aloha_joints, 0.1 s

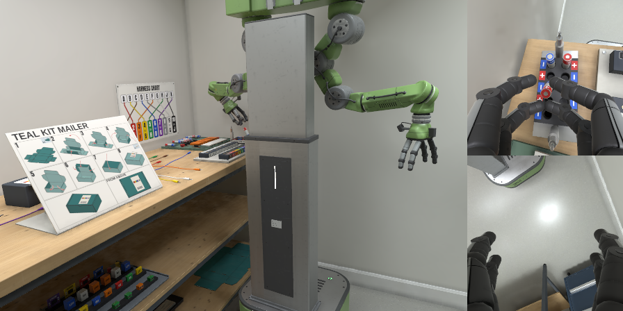R joints 98 -44 65 77 138 122 67, 40 -479 37, 0 0 -100, 89 -46 0, 126, tips 18 -74 147, 18 74 147, -18 74 147, -18 -74 147. L joints 63 -9 80 21 92 -148 16, 354 461 128, 27 -55 -79, -96 -25 -15, 16, tips 18 12 141, 18 -19 146, -18 -8 141, -18 7 141. Torso joints 816. Base. Camera -1335 -569 370, 82 54 -22, 54 -84 -5
[1.097, -0.157, 1.392, 0.366, 1.612, -2.584, 0.287, 0.12, 0.018, 0.012, 0.141, 0.018, -0.019, 0.146, -0.018, -0.008, 0.141, -0.018, 0.007, 0.141, 1.714, -0.771, 1.143, 1.350, 2.402, 2.137, 1.171, 1.00, 0.018, -0.074, 0.147, 0.018, 0.074, 0.147, -0.018, 0.074, 0.147, -0.018, -0.074, 0.147, 0.816, 0.000, 0.000, 0.000]

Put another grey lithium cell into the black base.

[1.105, -0.130, 1.398, 0.443, 1.493, -2.589, 0.259, 0.16, 0.018, 0.016, 0.144, 0.018, -0.020, 0.146, -0.018, -0.015, 0.144, -0.018, 0.016, 0.144, 1.714, -0.771, 1.143, 1.350, 2.401, 2.138, 1.171, 1.00, 0.018, -0.074, 0.147, 0.018, 0.074, 0.147, -0.018, 0.074, 0.147, -0.018, -0.074, 0.147, 0.816, 0.000, 0.000, 0.001]
